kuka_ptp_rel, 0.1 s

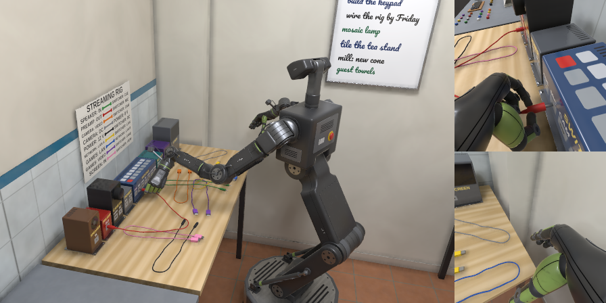R joints 31 60 -31 127 46 -71 78, 467 -217 979, 13 46 -88, 95 -31 -2, 96, tips 15 -12 123, 21 106 124, 4 106 125, -13 107 122, -28 104 102. L joints 38 25 -10 59 -19 -93 125, 554 527 833, 39 26 -88, 57 -82 0, 2, tips 18 -34 106, 20 -57 108, 7 -45 63, -10 -43 56, -22 -42 51. Torso joints 441. Base. Camera -797 1549 1826, 58 -70 -42, -75 -66 4

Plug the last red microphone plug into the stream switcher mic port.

R: PTP_REL {A1 0.08, A2 -0.10, A3 -0.06, A4 -0.11, A5 -0.01, A6 -0.04, A7 -0.06}
L: PTP_REL {A1 0.64, A2 -0.13, A3 -0.11, A4 -1.13, A5 -0.10, A6 0.52, A7 0.05}
L: GRIP(0.0)
L: SET_thumb({thumb_x -0.2, thumb_y -1.5, thumb_z -1.0})
L: SET_index({index_x 0.0, index_y 1.5, index_z -1.1})
